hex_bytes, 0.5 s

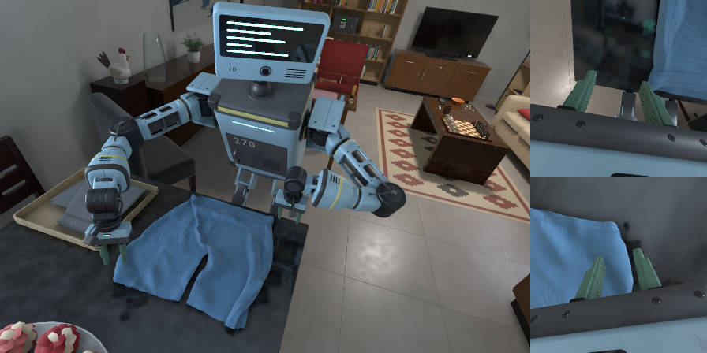R -397 767 527, 5 97 -25, -98 0 -18, 40. L 164 754 747, 5 99 14, -95 0 31, 60. Base. Camera 1610, 6 60 80, 100 -10 0

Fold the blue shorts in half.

7D981F9807FD8127D8A3280080080080080080073E800800800
